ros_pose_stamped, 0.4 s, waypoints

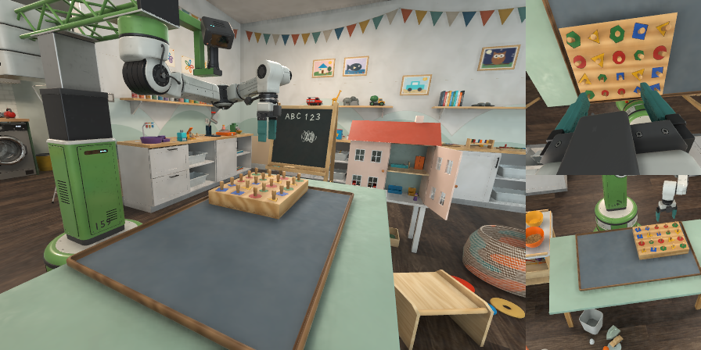R 653 235 975, 1 1 -100, 7 -100 -1, 94. Base. Camera 1018 -572 1050, -41 88 -24, 90 43 3
pose: {position: {x: 0.6530, y: 0.2346, z: 0.9748}, orientation: {x: -0.999, y: -0.037, z: -0.004, w: 0.003}}
gripper: {position: 0.0940}
base: {forward: 0.0000, left: 0.0000, turn_left: 0.000}

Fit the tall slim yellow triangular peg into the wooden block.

pose: {position: {x: 0.6417, y: 0.2292, z: 0.9849}, orientation: {x: -1.000, y: 0.001, z: 0.002, w: 0.002}}
base: {forward: 0.0001, left: 0.0000, turn_left: 0.000}
